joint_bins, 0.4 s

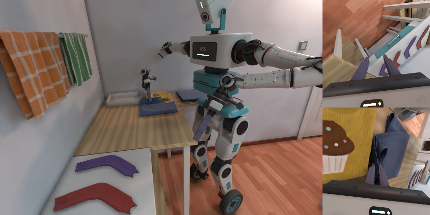R joints 54 92 -95 83 144 -59 -24, 308 -464 818, 13 60 -79, 23 76 61, 10. L joints 43 82 -66 140 37 -63 21, 413 298 915, 57 -3 -82, 62 67 41, 55. Torso joints 397. Base. Camera 805 778 1322, -40 -83 -40, -89 46 -6

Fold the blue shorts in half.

129 130 130 133 125 130 132 60 128 128 128 128 128 128 128 110 128 128 128 128
